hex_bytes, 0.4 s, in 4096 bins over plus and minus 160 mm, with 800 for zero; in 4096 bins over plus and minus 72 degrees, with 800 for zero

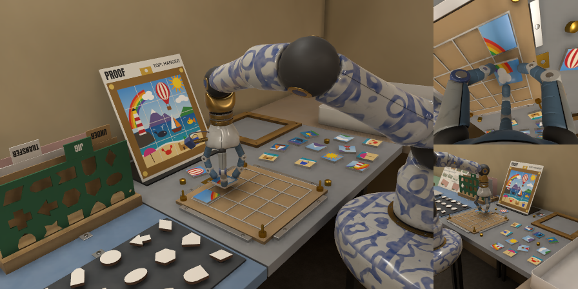R -5 450 891, 0 100 0, 5 0 100, 45, tips 0 -29 147, 27 16 147, -27 17 146. Base. Camera 1321, -2 37 93, 100 6 0

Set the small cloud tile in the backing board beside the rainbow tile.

8737CC8597FB8027AEC8C800800800800800800800800800800800800
